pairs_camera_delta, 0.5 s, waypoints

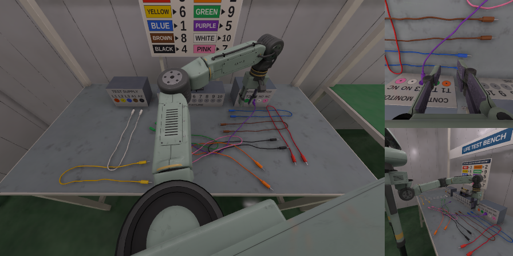R 269 -134 646, 0 61 79, -100 5 -3, 36. Base. Head -18 52. Camera 526, 0 -62 -79

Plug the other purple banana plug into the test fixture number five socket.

position x=-186 y=+25 z=-15 rotation rx=-0.3 ry=-2.6 rz=-3.0 | base forward=+0 left=+0 turn_left=+0.0
